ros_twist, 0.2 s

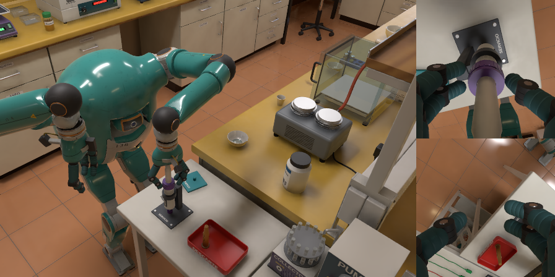R 441 -314 301, 0 0 -100, -68 73 0, 39, tips 0 -29 145, 12 28 146, -12 28 146. L 472 -80 155, 0 0 -100, -29 -96 0, 41, tips 0 30 145, 12 -29 146, -12 -29 147. Base. Camera 1100 -540 968, -55 54 -64, 68 73 3

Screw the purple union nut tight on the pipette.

right_twist: {linear: {x: 0.000, y: 0.000, z: 0.000}, angular: {x: 0.00, y: 0.00, z: 0.00}}
right_gripper: {position: 0.039}
right_thumb: {thumb_x: 0.000, thumb_y: 0.000, thumb_z: 0.000}
right_index: {index_x: 0.000, index_y: 0.000, index_z: 0.000}
right_middle: {middle_x: 0.000, middle_y: 0.000, middle_z: 0.000}
left_twist: {linear: {x: 0.000, y: 0.000, z: 0.003}, angular: {x: 0.00, y: 0.00, z: 2.08}}
left_gripper: {position: 0.042}
left_thumb: {thumb_x: 0.000, thumb_y: 0.000, thumb_z: 0.000}
left_index: {index_x: 0.000, index_y: 0.000, index_z: 0.000}
left_middle: {middle_x: 0.000, middle_y: 0.000, middle_z: 0.000}
cmd_vel: {linear: {x: 0.000, y: 0.000}, angular: {z: 0.00}}
